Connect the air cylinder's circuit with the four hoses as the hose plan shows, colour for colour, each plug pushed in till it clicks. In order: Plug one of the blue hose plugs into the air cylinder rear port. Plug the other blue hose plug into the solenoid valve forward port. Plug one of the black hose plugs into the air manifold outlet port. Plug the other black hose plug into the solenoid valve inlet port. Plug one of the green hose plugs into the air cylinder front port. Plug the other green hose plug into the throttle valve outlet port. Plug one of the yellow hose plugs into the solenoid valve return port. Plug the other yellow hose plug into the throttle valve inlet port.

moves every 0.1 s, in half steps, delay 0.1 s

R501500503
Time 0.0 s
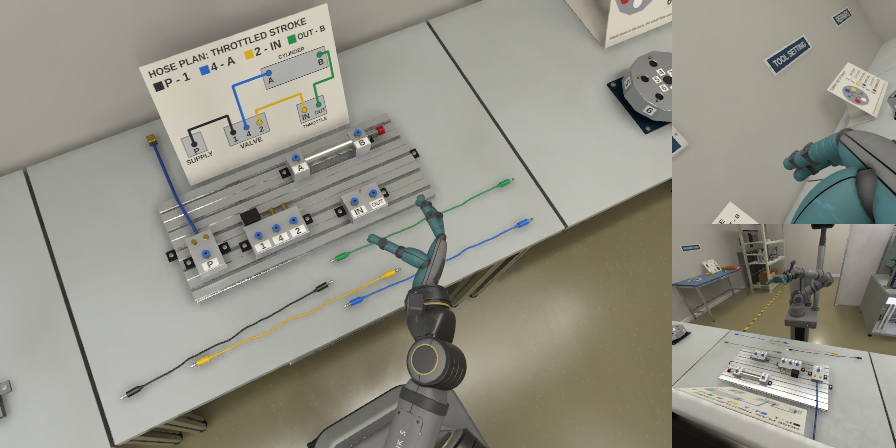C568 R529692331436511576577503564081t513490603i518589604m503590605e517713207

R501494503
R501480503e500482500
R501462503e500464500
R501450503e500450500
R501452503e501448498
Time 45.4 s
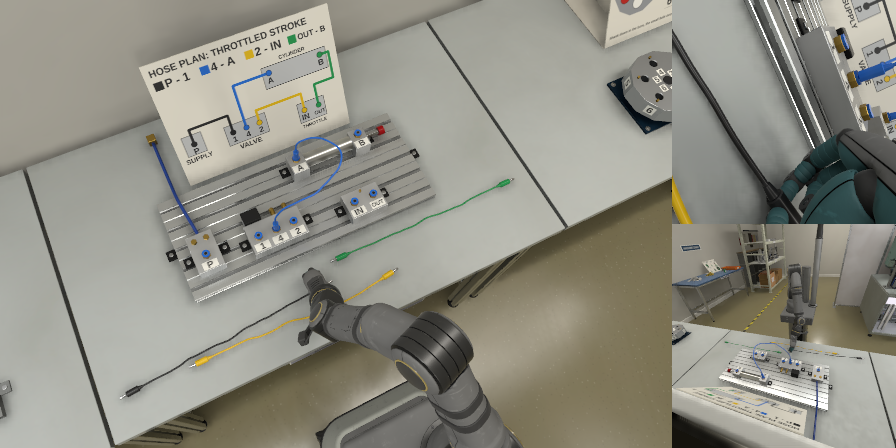C568 R502800335527595515450500587000t515529589i516548591m505536558e537687281

R497476503499502510500t502518489i504481486
R491462504496506520500t502516491i504482488m500500498
R484456506495510532500t502515492i504483489m500500498
R476454510493514540500i504484489m500501498
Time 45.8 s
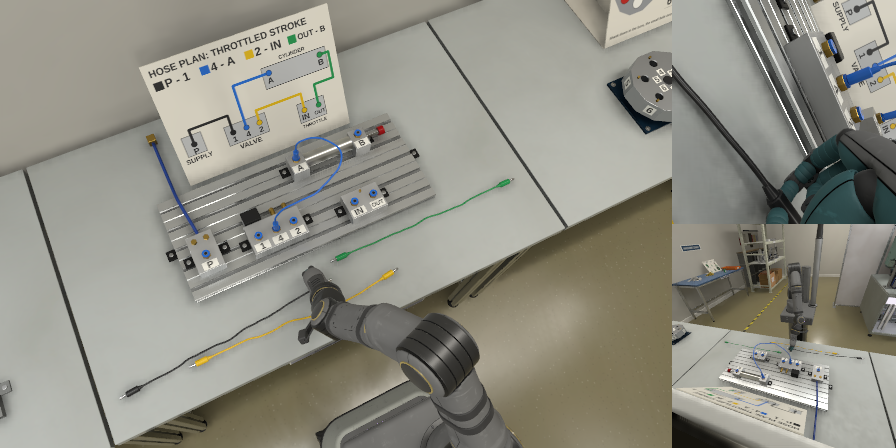C568 R501797335522596514451498587000t515529589i515548592m506536555e539685280

R468456511492514543500t502514492
R459458513491514545500t502514493m500501499
R451460513491514545500t502513493i504485490
R446462515491514545500
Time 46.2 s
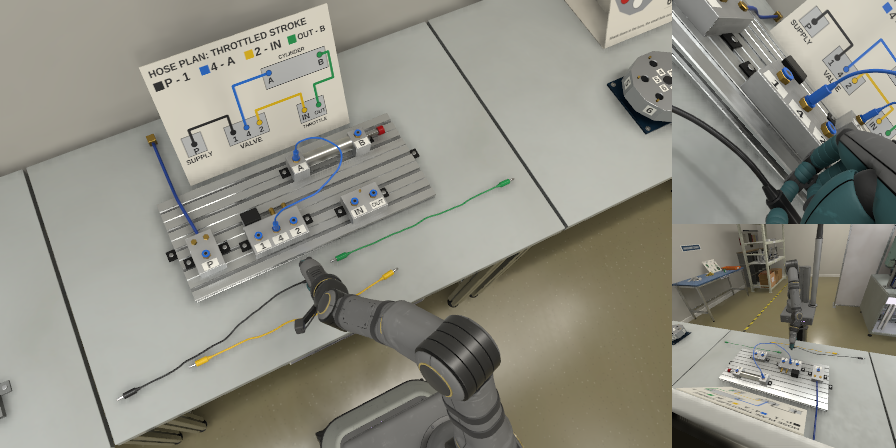C568 R495789337499600509460491591001t515529589i515548592m506537553e545682279

R439464516491514545500
R434466518491514547500
R430468517491514547500
R428470519492514548500
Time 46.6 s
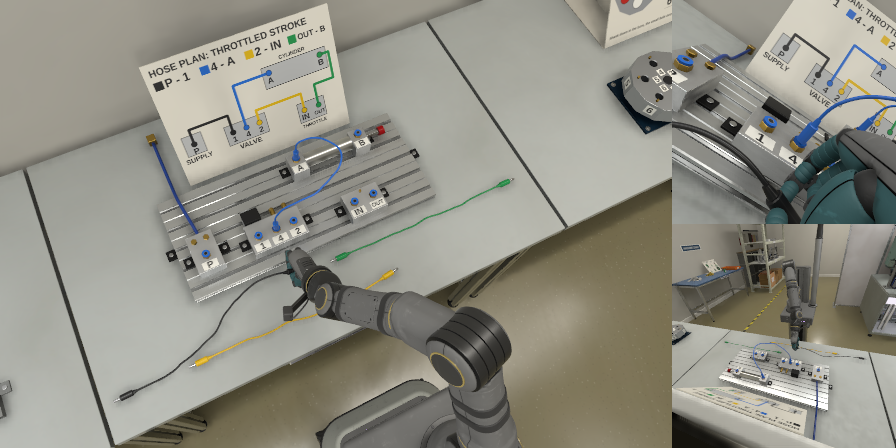C568 R484783339473596505471487595001t515529589i515548592m506538553e549683282

R426472518493514546500
R426476518493514546500
R424480518491514545500
R424484518491514545500
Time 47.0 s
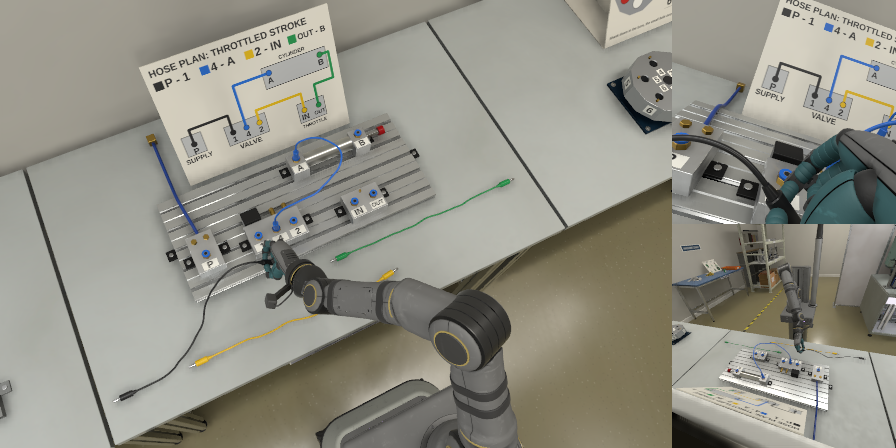C568 R470778342448585504484485598001t515529589i515548592m506538553e551687290

R426486518493514546500t501513494i503485490
R429488517492516548500e499568554
R433492516492516548500
R437496515491514545500t502513494
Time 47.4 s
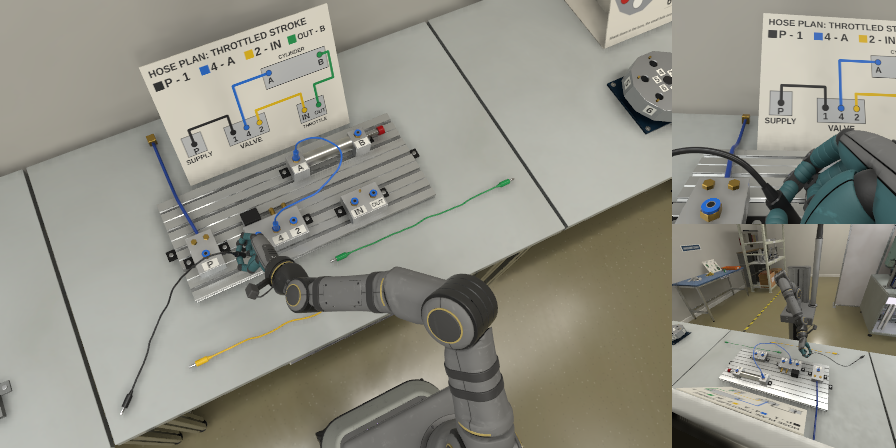C568 R456775345427569506496487599001t514529590i516548592m506538553e550697298

R440500512493514546500
R445504511493514546500
R452508509492514548500
R460512507492512541500
